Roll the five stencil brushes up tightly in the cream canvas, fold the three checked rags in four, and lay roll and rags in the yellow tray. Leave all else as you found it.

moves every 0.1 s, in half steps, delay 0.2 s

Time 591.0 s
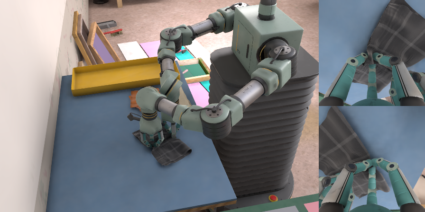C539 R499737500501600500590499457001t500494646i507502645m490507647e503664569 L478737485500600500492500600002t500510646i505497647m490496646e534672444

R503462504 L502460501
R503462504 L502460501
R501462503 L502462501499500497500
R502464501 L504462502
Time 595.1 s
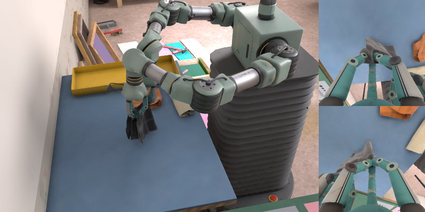C539 R475700512489599499599511502001t500494646i507502645m490507647e501636581 L462700490490599498448496585002t500510646i505496647m490496646e526652452

R457492524502476508500 L478492515502476508500
R461494522502474508500 L480494516502474505500
R461496522502474508500 L481496517503474506500
R460498524503474506500 L483498518503474506500
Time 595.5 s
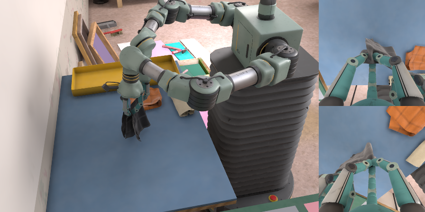C539 R466699516486599498597514518001t500494646i507502645m490507647e500636583 L457699492485599498436492576002t500510646i505496647m490496646e524653455

R460498524503476506500 L485500519502476508500
R461500522503476506500 L485500519502476508500
R462500523503476506500 L485500519503476506500
R462500523503474506500 L485498519503474506500
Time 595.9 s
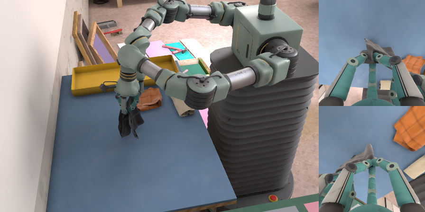C539 R458699520482598497592518534001t500494646i507502645m490507647e500636585 L454699495482598497425488565002t500510646i505496647m490496646e522654459

R462500523504474509500 L484498521503474506500
R462500523504476509500 L484500521505474507500
R462500523505476507500 L485500519505476507500
R466500520503478506500 L488500518505478507500
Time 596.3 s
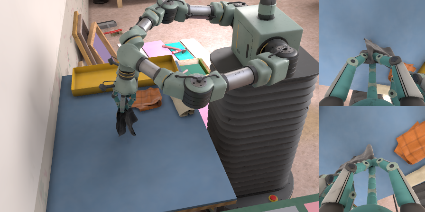C539 R451699523478598496585521548001t500494646i507502645m490506647e499637587 L450699498479598496416484552002t500510646i505496647m490496646e521655462

R473500517504482505500e499512497 L490498515503482506500e492498518
R481498514503486504500e497514496 L493498512503486504500
R485498510503490504500 L495496509503490504500
R493498508501494503500
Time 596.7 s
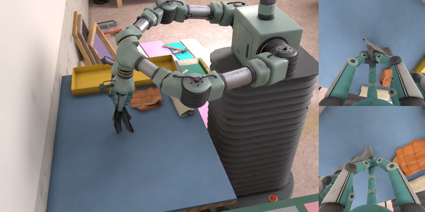C539 R444700527475597496577522560001t500494646i507502645m490506647e498638588 L447700501475597496410479539002t500510646i505496647m490496646e519656464

L501498503
hold
hold
hold
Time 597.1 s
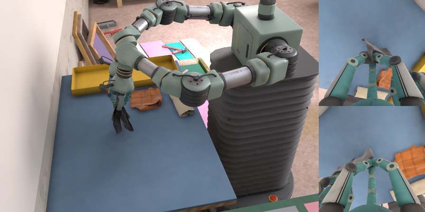C539 R442700528474596496574523564001t500494646i507502645m490506647e498639589 L446700502474597496409477535002t500510646i505496647m490496646e519656465

hold
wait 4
R497498501 L497500501499498502500
R493498501499500502500 L491502500498498504500
R485500499499498506500 L482508499497500505500
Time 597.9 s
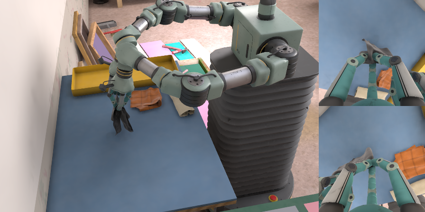C539 R442700528474596496574523564001t500494646i507502645m490506647e498639589 L446700502474597496409477535002t500510646i505496647m490496646e519656465

R479502497500498509500 L479510497498500508500
R474504497499500511500 L474516497498500508500
R476508498499500511500 L474520497499498511500e494508511
R488514500498500508500 L487526499500498509500
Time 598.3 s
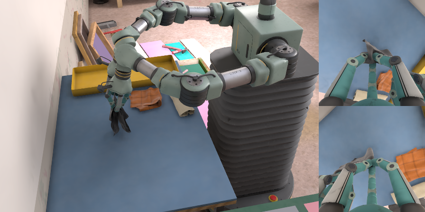C539 R439700527471596495573525564001t500494646i507502645m490506647e498640587 L443701501472596495410475535002t500510646i505496647m490496646e519657466

R504520502499500506500 L502532501498500508500
R517524502 L517534502
R525526505500500504500 L523534504
R528526506 L527532505501500503500
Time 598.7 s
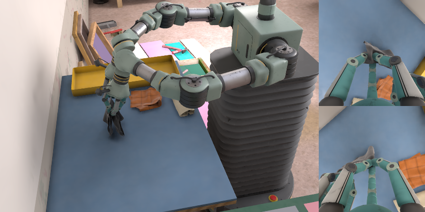C539 R436703526467594494571529564001t500494646i507502645m490506647e498642587 L440706501467594494411470534002t500510646i505496647m490496646e519659466

R530524507 L530530507
R534520509 L535524508
R538514510 L539514508
R543508510499500502500 L544510508
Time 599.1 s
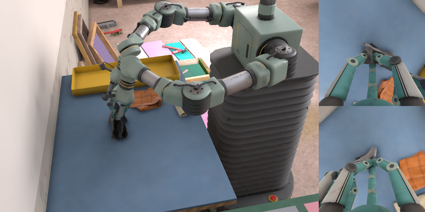C539 R440708527465593495571530564001t500494646i507502645m490506647e497643591 L444713501465593494412469535002t500510646i505496647m490496646e521664462

R545504509 L544504508499500502500e512496479
R545504509 L544504508e511492481
R545504509 L544502508
R544504511 L545504509
